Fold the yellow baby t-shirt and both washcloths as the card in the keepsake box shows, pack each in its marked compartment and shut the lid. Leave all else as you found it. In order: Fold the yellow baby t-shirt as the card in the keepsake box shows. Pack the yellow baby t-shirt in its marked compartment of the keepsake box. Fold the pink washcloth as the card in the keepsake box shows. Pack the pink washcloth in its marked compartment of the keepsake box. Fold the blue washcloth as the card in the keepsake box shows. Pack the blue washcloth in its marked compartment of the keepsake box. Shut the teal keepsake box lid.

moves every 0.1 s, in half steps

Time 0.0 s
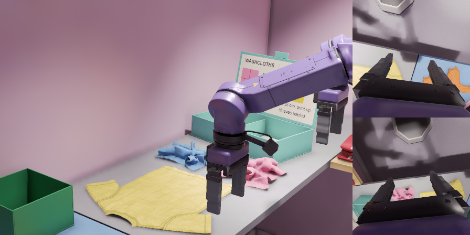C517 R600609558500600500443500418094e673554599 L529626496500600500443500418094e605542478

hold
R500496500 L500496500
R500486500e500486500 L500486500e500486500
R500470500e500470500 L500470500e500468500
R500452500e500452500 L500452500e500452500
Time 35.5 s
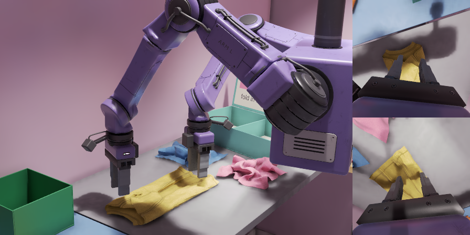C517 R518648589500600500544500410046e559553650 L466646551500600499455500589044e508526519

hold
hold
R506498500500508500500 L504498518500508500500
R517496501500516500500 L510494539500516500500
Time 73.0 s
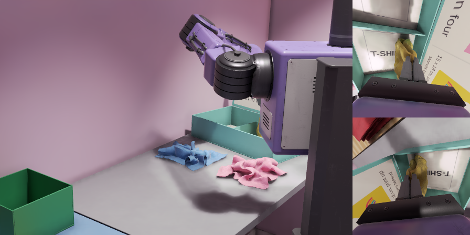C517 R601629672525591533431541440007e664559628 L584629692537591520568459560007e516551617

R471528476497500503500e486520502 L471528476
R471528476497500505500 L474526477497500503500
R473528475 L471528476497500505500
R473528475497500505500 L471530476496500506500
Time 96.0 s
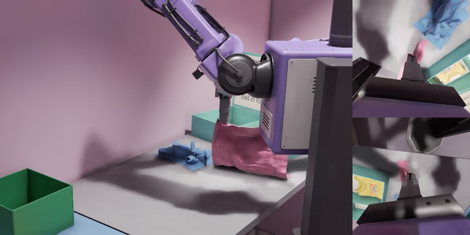C517 R583616603499600500468500405003e662554627 L538616618500600500523500597002e488516569

R542428533499474498500e551476490 L515430500500484500500e504486467
R541428535500474500500e553476487 L520430498498484501500e502490472
R541430537500474500500e550478486 L524430496500484500500e491502480
R539434538500474500500e548480485 L526432496500484500500e487508487
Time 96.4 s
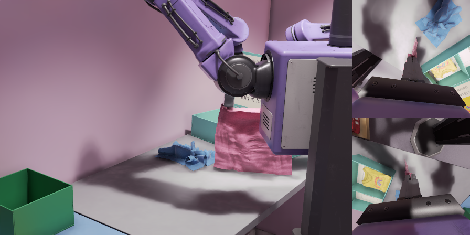C517 R589605608499600500481500402003e671551625 L541605618500600500515500599002e489514563

R536444533500478500500e538484488 L524444496500488500500e487510494
R527458525499484498500e528488489 L518458496498490501500e493506498
R515474514 L511476496
L506488498
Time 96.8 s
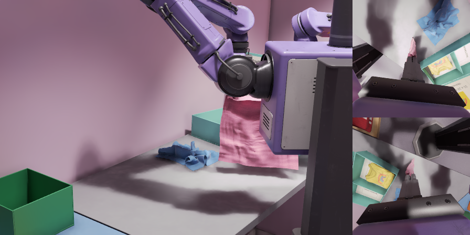C517 R594597613500600499491499400003e677548623 L545597617500600500509500600002e487515562

R501496502502498499500
R500500500
hold
R502500499500500500500
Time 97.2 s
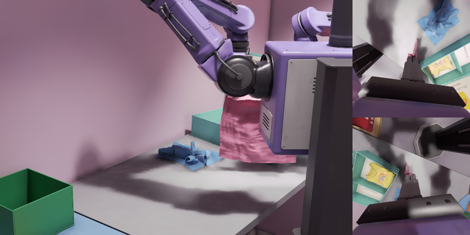C517 R594597613500600500492500400003e677548623 L545597617500600499508501600002e487515562

hold
R500500500
hold
hold
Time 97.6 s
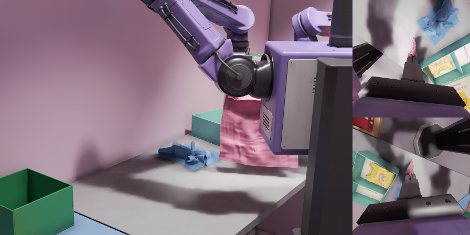C517 R594597613500600500492500400003e677548623 L545597617500600499508501600002e487515562

hold
hold
hold
hold
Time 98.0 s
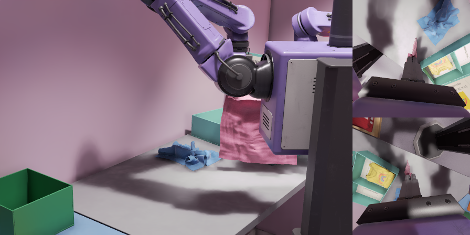C517 R594597613500600500492500400003e677548623 L545597617500600499508501600002e487515562

hold
hold
hold
hold
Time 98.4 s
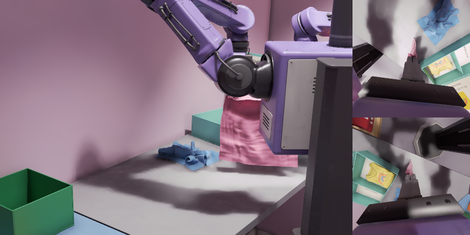C517 R594597613500600500492500400003e677548623 L545597617500600499508501600002e487515562

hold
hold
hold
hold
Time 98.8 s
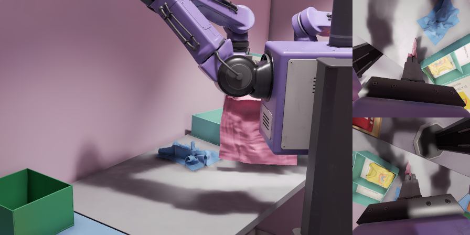C517 R594597613500600500492500400003e677548623 L545597617500600499508501600002e487515562

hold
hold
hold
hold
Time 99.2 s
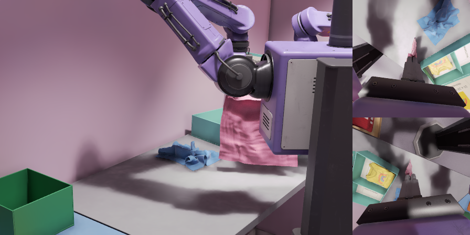C517 R594597613500600500492500400003e677548623 L545597617500600499508501600002e487515562

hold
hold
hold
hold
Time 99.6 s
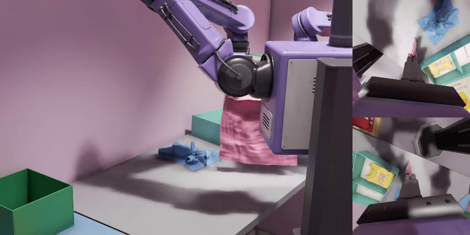C517 R594597613500600500492500400003e677548623 L545597617500600499508501600002e487515562

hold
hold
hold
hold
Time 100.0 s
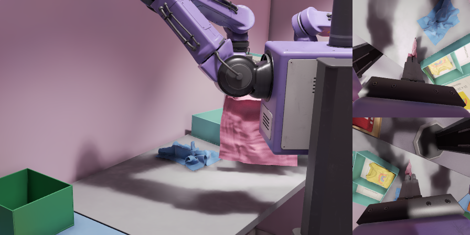C517 R594597613500600500492500400003e677548623 L545597617500600499508501600002e487515562

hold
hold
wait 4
B500500505
B500500513
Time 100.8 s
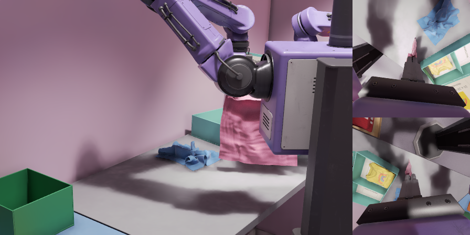C517 R594597613500600500492500400003e677548623 L545597617500600499508501600002e487515562

R500500500 B500500524
L497500499 B500500533
B500500543
R497500499 L497500499 B500500551
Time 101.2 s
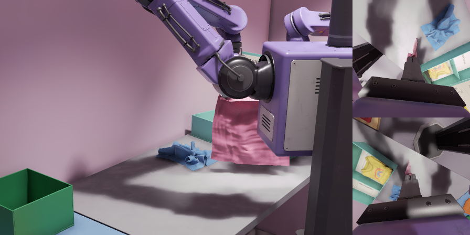C517 R587597613500600500501500400003e669548630 L537597612500600499499501600002e485515552

B500500558
B500500565
L499500498 B500500571
B500500576
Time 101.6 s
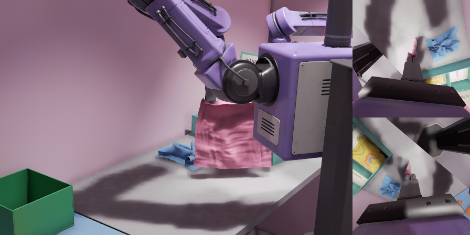C517 R574597610500600500517500401003e650548641 L526597601500600499483501599002e484515531

L499500498502498499500 B500500580
B500500583
B500500584
L499498498500500500500 B500500584
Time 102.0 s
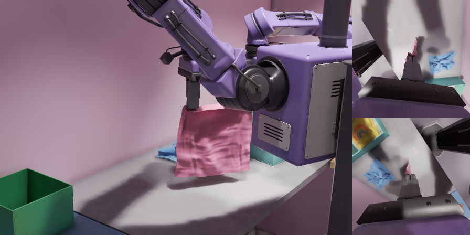C517 R555597601500600500542500409003e623548650 L511597579500600500457500590002e488516503

R500500500 B500500584
B500500583
L500500500 B500500580
B500500575
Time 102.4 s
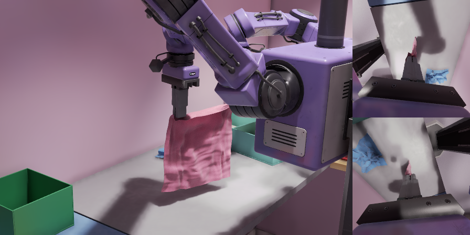C517 R542597590500600500560500420003e595548653 L503597560500600500439500580002e499516477

B500500570
B500500563
B500500556
B500500548
